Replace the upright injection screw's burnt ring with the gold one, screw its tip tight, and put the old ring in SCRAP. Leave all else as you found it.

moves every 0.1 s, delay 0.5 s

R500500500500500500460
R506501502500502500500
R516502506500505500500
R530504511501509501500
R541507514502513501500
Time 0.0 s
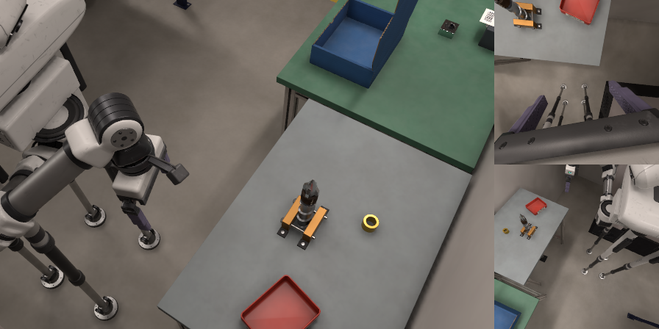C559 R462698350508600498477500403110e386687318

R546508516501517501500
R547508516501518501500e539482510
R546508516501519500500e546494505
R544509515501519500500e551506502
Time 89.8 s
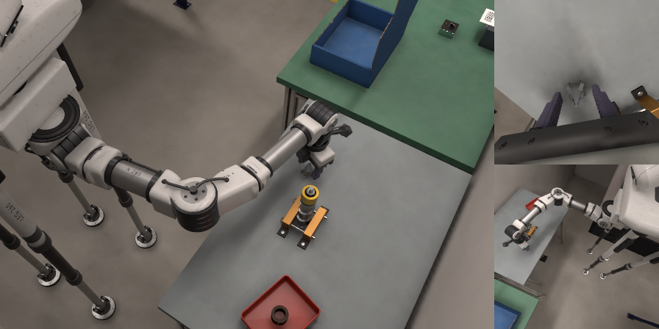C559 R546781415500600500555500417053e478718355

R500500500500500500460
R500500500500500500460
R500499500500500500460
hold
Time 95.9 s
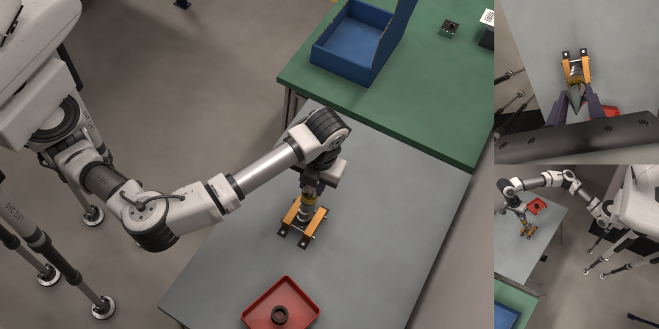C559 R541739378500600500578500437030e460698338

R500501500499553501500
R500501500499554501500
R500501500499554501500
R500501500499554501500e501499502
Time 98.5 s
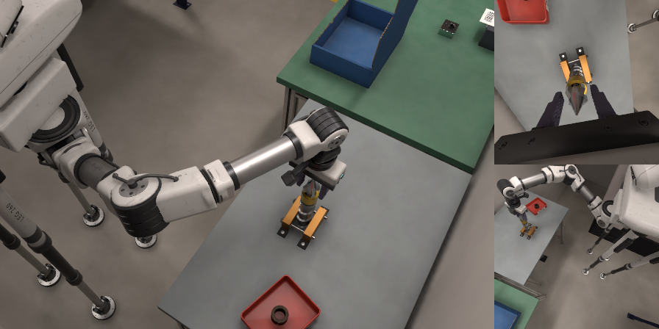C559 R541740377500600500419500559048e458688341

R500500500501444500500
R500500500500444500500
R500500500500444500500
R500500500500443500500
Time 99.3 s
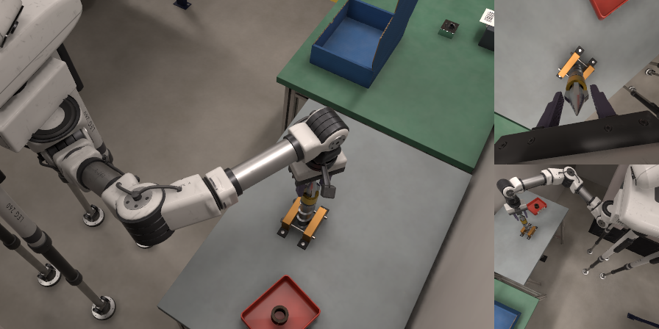C559 R541740378500600500410500456048e459694339

R500500500500443499500
R500500499500443500500
R500500500500443500500
R500500500501444500500e501502500
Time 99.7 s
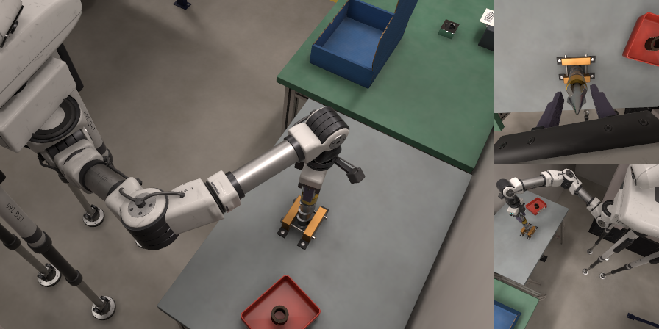C559 R541740378500600500473500404048e460697339

R500500500501444500500e499497500
R500500500500443500500
R500500500500443500500
R500501500501443500500
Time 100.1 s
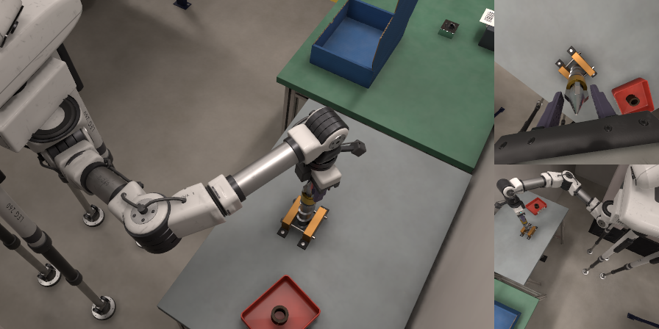C559 R541740377500600500562500421048e461701338

R500500500501444500500e498495500
R500500500500444500500
R500499500500443500500
R500501500501443500500
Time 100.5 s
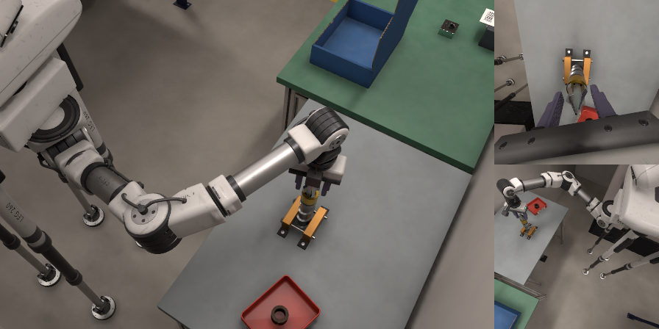C559 R541740378500600500600500493048e462702338

R500501500501443500500e500499500
R500500500500445500500e498493501
R500499500500454500500
R500500500501465500500
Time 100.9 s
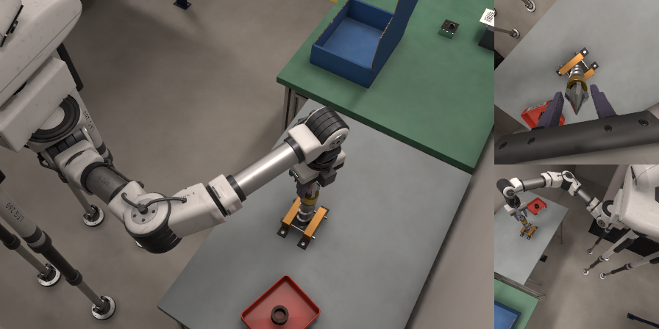C559 R541740378500600500579500561048e461701338

R500500500500480500500
R500500500500493500500
hold
R500500500500500500500
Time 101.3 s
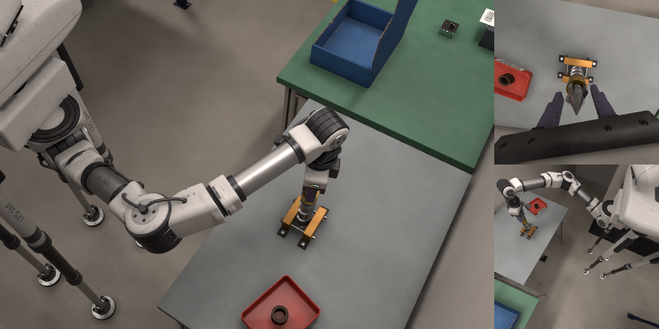C559 R541740378500600500503500600048e462701338

R500500500500500500460
R500500500500500500460
R500500500500500500460
hold
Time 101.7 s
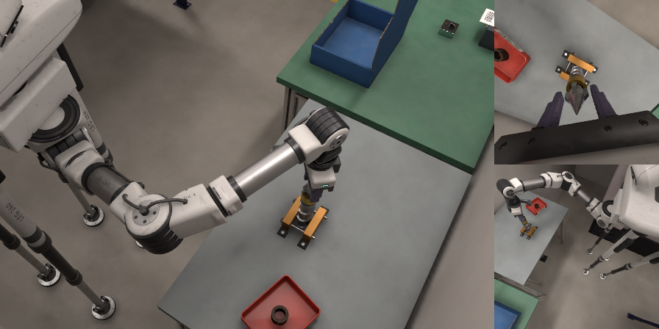C559 R541740378500600500485500599048e462702338

R500500500500500500460
R500500500500500500490
R500500500500502500490
R500500500500514500490
R500500500500527500500
R500500500500539500500
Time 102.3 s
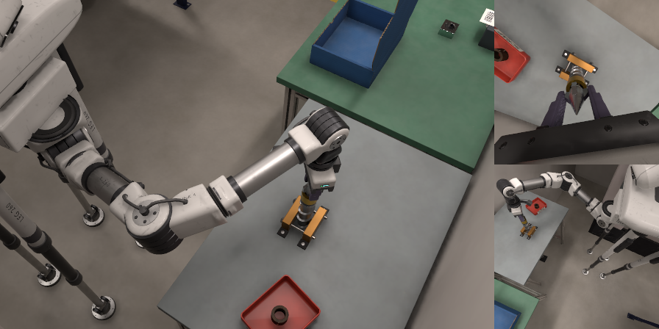C559 R541740378500600500484500599039e462702338

R500500500499548500500
R500500500499552500500
R500500500499552500500
R500500500499552501500
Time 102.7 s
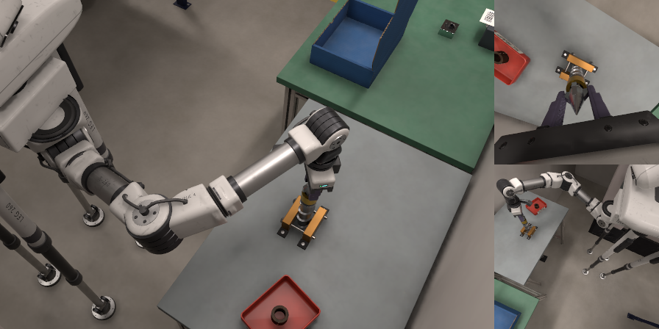C559 R541740378500600500498500600038e461701338

R500500500499553501500
R500500500499553501500
R500500500499552501500
R500500500499552501500
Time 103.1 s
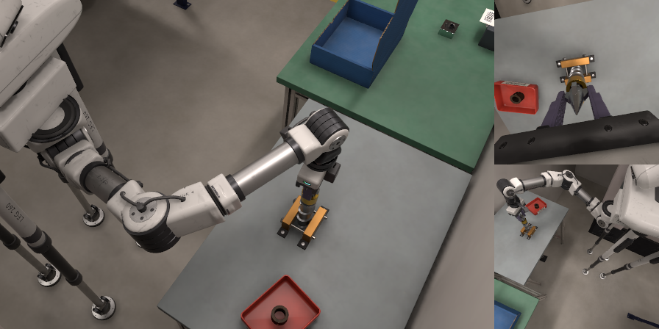C559 R541740377500600501555499583038e461699338

R500500501499553502500e498486506
R500500501499553502500
R500500501500552501500
R500500500500552501500e501502500
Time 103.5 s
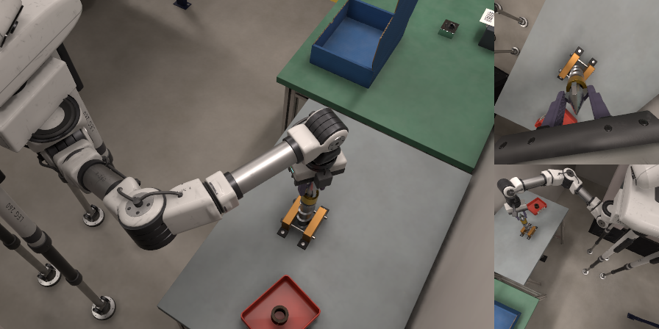C559 R541740377501600501599499511038e459695338

R500500500500552501500
R500500501500553500500e500500500
R500500501500553500500e502504499
R500500500500552501500
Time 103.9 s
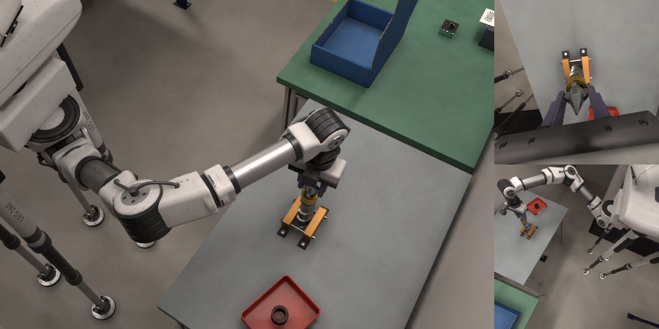C559 R541740377501600500584499446038e458691340

R500500500500552501500e499497501
R500500500499553500500e501502500
R500500500499553501500
R500500500499552501500e501498502
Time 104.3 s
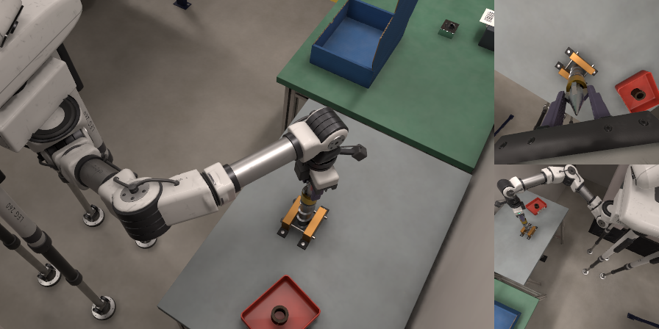C559 R541740377501600500523500403038e458690340

R500500500499552501500e501502500
R500500500499553501500
R500500500499553501500e501498502
R500500500499552501500e502504500
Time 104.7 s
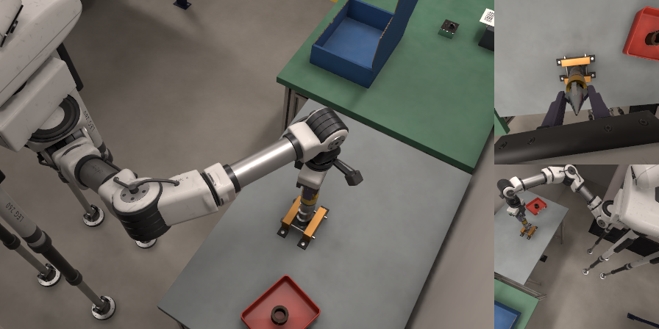C559 R541740377501600500449500414038e458691340

R500500500499551501500
R500500500499544501500
R500500500500535501500
R500500500500520501500
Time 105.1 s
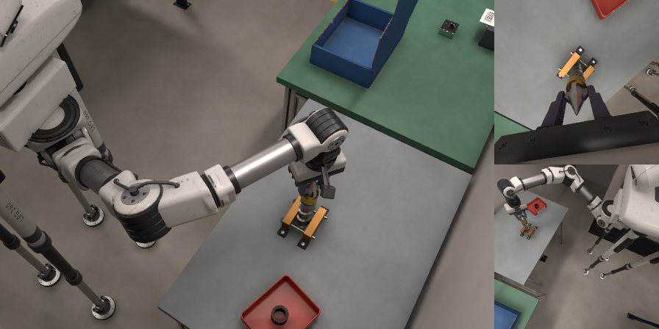C559 R541740377501600500403501475038e458691340

R500500500500507501500
hold
hold
R500500500500500501510
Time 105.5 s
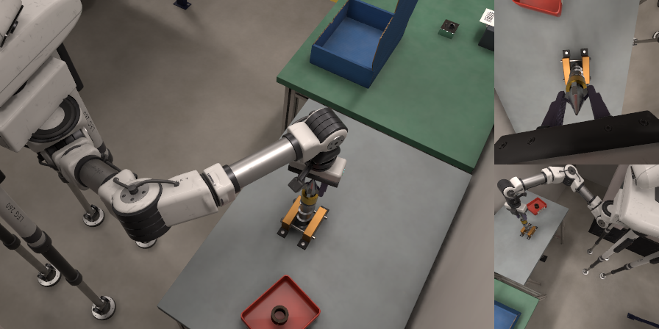C559 R541740377501600500414501550038e458689340

hold
hold
hold
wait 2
R500500500500493500500
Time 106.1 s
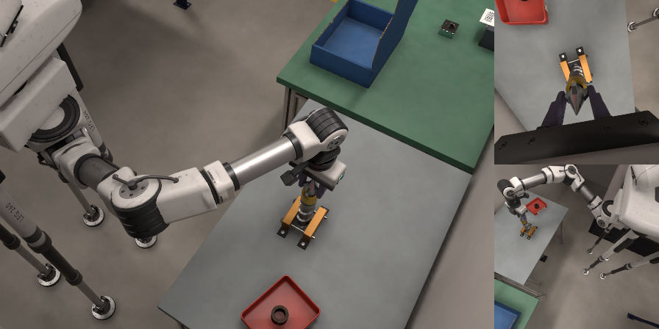C559 R541740377501600500420501560038e458689340

R500500500500480500500
R499500500500466500500
R499500500501453500500
R500500500501446500500
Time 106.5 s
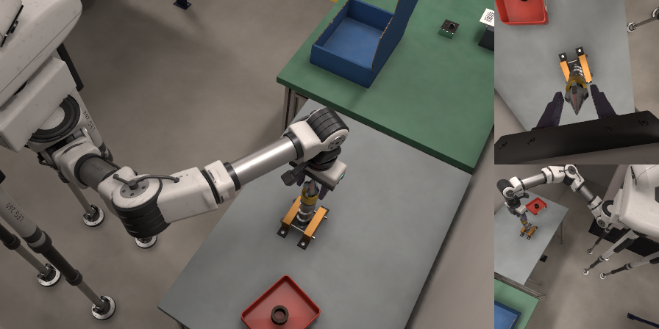C559 R541740377500600500420500560048e458689341

R501500500500444500500
R500500500500443500500
R500500500501443500500
R500500500501444500500
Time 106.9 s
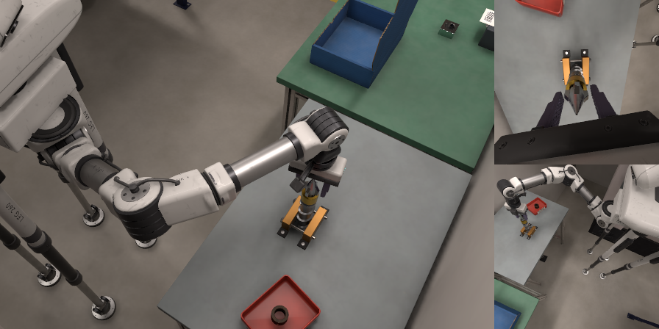C559 R541740378500600500404500528048e458690340

R500500500500444499500
R500500500500443499500
R500500499500443500500
R500500500501443500500
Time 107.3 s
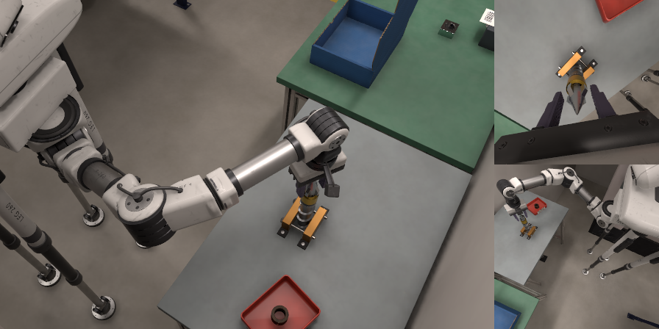C559 R541740377500600500421500439048e460696339

R500501500501444500500
R500500500500444500500e503511499
R500500500500443500500e502505500
R500500501501443500500e498496500
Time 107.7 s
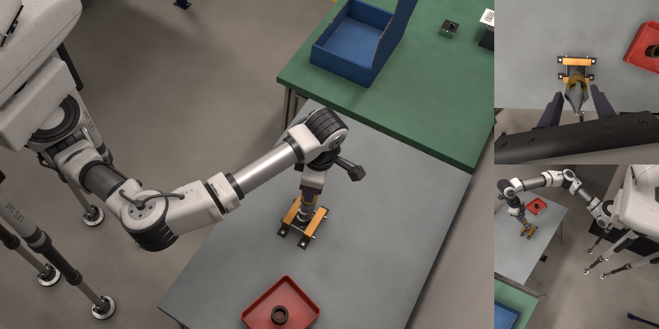C559 R541740378500600500482500402048e460698338

R500500500501443500500
R500500500501444500500
R500501500500444500500
R500500500500443499500e498494500
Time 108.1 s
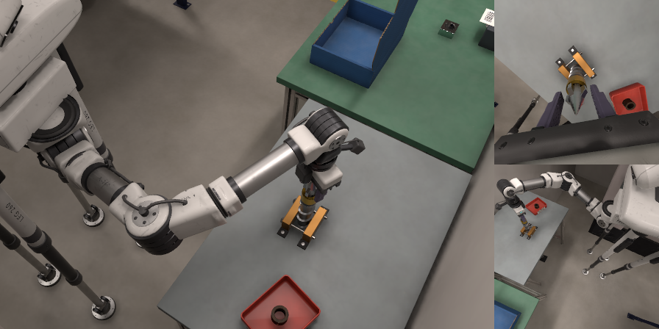C559 R541740378500600500560500420048e462702338

R500499500501443500500
R500499500501443500500
R500501500501443500500
R500501500500444500500e499499500
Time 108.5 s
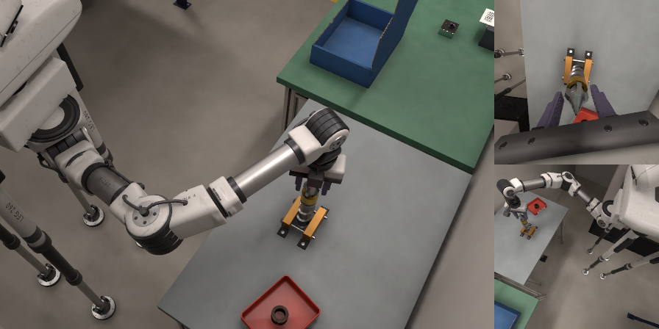C559 R541740378500600500600500491048e462702338

R500500500500444500500e498492501
R500499500500449500500
R500500500501458500500
R500501500501472500500
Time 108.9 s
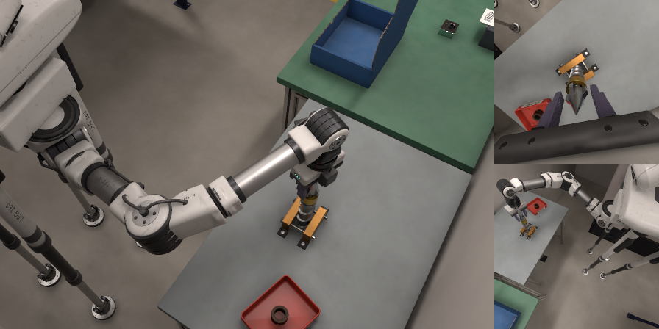C559 R541740378500600501565500576048e462703338

R500500500500487500500
hold
hold
hold
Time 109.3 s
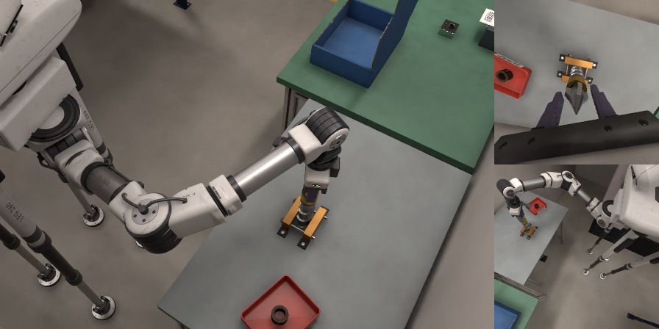C559 R541740378500600500498500600048e462702338

R500500500500500500460
R500500500500500500460
R500500500500500500460
hold
R500500500500500500463
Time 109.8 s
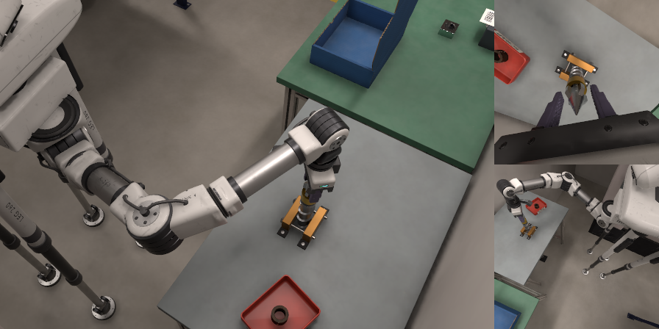C559 R541740378500600500486500599048e462702338

hold
R500500500500508500500
R500500500500520500500
R500500500500534500500
R500500500500547500500
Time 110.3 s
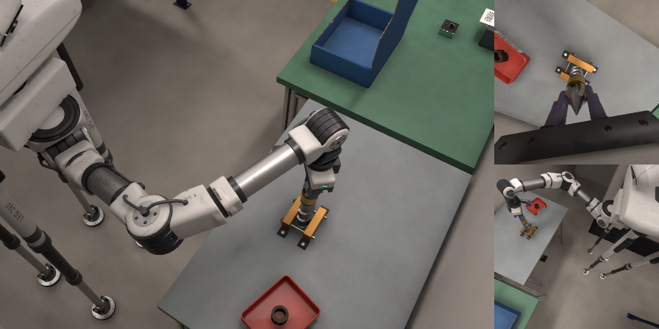C559 R541740378500600500486500599031e462702338

R500500500499554500500
R500500500499556500500
R500500500499557500500
R500500500499557501500
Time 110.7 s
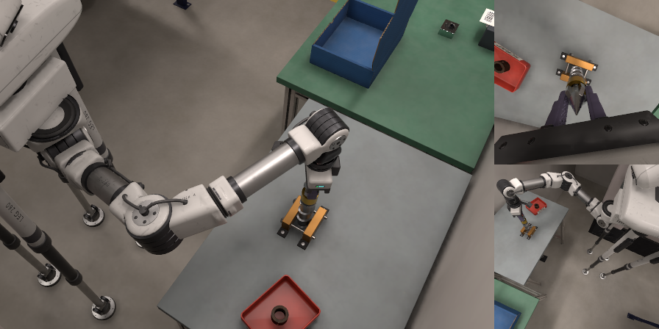C559 R541740378500600500506500600030e462702338

R500500500499557501500
R500500500499557501500
R500500500499557501500
R500500500499556501500e498487505
